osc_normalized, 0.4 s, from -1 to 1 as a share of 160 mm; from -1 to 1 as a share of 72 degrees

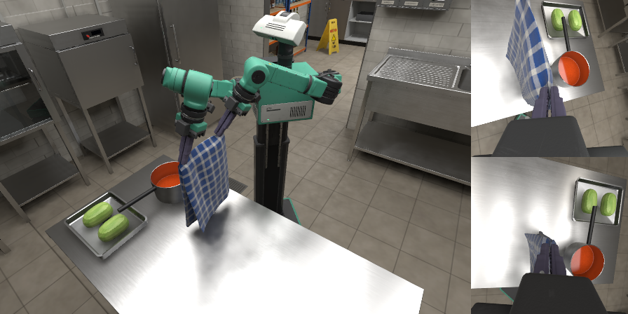R 494 -429 351, 4 -33 -94, -69 -69 21, 2. L 364 -311 352, 0 -56 -83, -73 -56 38, 4. Camera 1131 -335 831, -79 8 -61, 13 99 -4

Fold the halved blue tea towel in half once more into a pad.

[0.165, 0.187, -0.112, 0.022, -0.025, 0.007, 1.00, 0.168, 0.191, -0.106, 0.046, -0.037, 0.026, 1.00]
